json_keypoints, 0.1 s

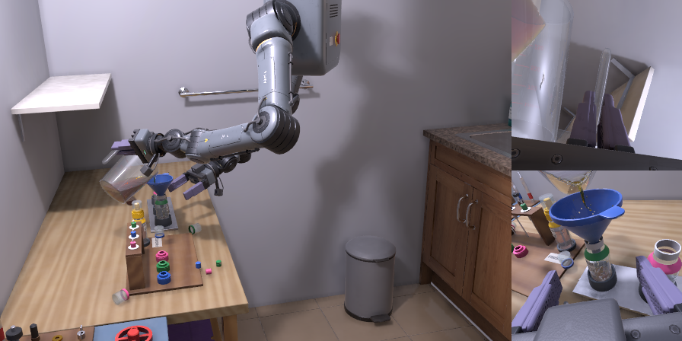R 400 156 106, 51 81 -31, 85 -53 0, 94. L 491 348 305, 99 -6 -13, 14 49 86, 9. Base. Camera -384 1643 717, 31 -90 -31, -95 -31 -3
{"right": {"points": [339.5, 58.9, 143.1, 352.1, 185.8, 106.4, 448.4, 125.5, 106.5]}, "left": {"points": [371.8, 354.6, 321.6, 492.7, 355.1, 318.1, 488.4, 340.7, 292.8]}, "base": [0.0, 0.0, 0.000]}

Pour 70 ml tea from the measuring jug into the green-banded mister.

{"right": {"points": [339.8, 59.1, 143.2, 352.2, 186.2, 106.5, 448.8, 125.6, 106.7]}, "left": {"points": [371.5, 353.5, 323.5, 491.7, 351.7, 316.2, 488.9, 342.0, 299.0]}, "base": [-0.1, -0.2, 0.000]}
